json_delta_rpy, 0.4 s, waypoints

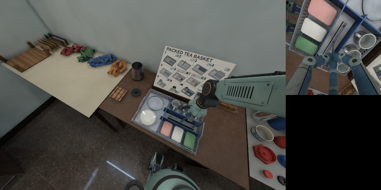R 334 101 163, -2 0 -100, 100 4 -2, 0, tips 0 -10 147, 6 4 146, -6 4 145. Base. Head 28 58. Camera 34 243 698, 47 25 -85, 48 -88 0

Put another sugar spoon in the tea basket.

{"arm": {"position": {"x": 1.8, "y": 1.3, "z": -6.7}, "rotation": {"roll": -0.1, "pitch": 1.6, "yaw": 1.7}, "thumb": {"thumb_x": 0.0, "thumb_y": 15.0, "thumb_z": -9.0}, "index": {"index_x": -8.0, "index_y": -11.8, "index_z": -7.2}, "middle": {"middle_x": 5.6, "middle_y": -9.6, "middle_z": -5.3}}, "base": {"forward": -0.1, "left": 0.0, "turn_left": 0.0}}
